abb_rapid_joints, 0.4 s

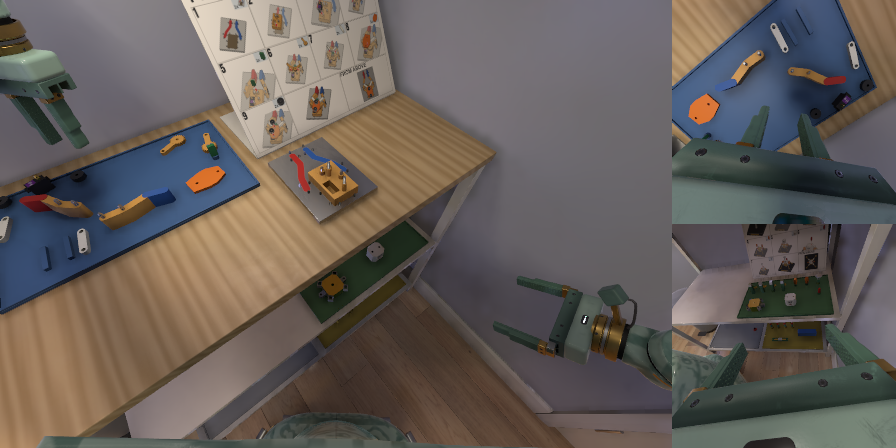R joints -28 57 8 107 134 -40 98, 381 -344 697, 55 65 -52, 77 -64 2, 110. L joints 129 52 -121 69 149 -119 42, 555 446 948, -18 3 -98, 18 98 -1, 41. Torso joints 213. Base. Camera 195 1 1235, 57 1 -82, 2 -100 0
T_ROB_R: MoveAbsJ [-28.5,57.2,8.0,107.1,133.7,-39.6,98.3], vmax, fine, tool0;
T_ROB_R: g_MoveTo 110.0;
T_ROB_L: MoveAbsJ [128.8,52.2,-120.7,68.9,148.6,-118.6,41.9], vmax, fine, tool0;
T_ROB_L: g_MoveTo 41.1;
Set_torso [213.3];
Set_base [0.0,0.0,0.0];

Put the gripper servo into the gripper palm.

T_ROB_L: MoveAbsJ [127.0,58.5,-119.5,63.9,144.0,-112.5,58.7], vmax, fine, tool0;
Set_base [-0.1,0.0,0.0];
